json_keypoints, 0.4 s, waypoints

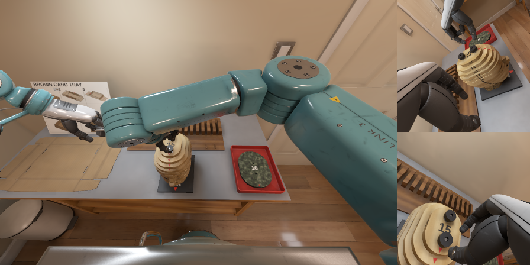R 386 97 272, 0 -1 -100, 94 -34 0, 17, tips 15 24 124, 15 69 125, 6 43 74. L 399 324 293, 0 0 -100, -34 94 0, 21, tips 15 -22 124, 15 -72 126, 6 -44 74. Base. Head 0 49. Camera 126 0 623, 66 0 -75, 0 -100 0
{"right": {"points": [386.3, 97.2, 391.8, 368.8, 102.9, 271.8, 403.6, 90.3, 271.8], "thumb": [14.9, 24.3, 124.0], "index": [14.9, 69.3, 125.0], "middle": [6.5, 43.4, 74.2]}, "left": {"points": [398.8, 324.6, 413.1, 391.6, 343.4, 293.1, 405.5, 305.2, 293.2], "thumb": [15.3, -22.0, 124.4], "index": [15.2, -71.7, 125.6], "middle": [6.5, -43.6, 74.3]}, "base": [0.0, 0.0, 0.000], "head": [0.000, 0.850]}

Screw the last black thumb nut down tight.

{"right": {"points": [390.0, 98.3, 399.8, 370.6, 95.0, 279.7, 409.8, 102.2, 279.8], "thumb": [15.0, 22.6, 124.0], "index": [14.7, 71.0, 125.0], "middle": [6.4, 43.4, 74.5]}, "left": {"points": [398.3, 324.6, 413.7, 391.1, 343.5, 293.7, 405.0, 305.2, 293.8], "thumb": [15.6, -21.9, 124.4], "index": [15.1, -71.8, 125.6], "middle": [6.4, -43.6, 74.7]}, "base": [-0.2, 0.6, 0.000]}
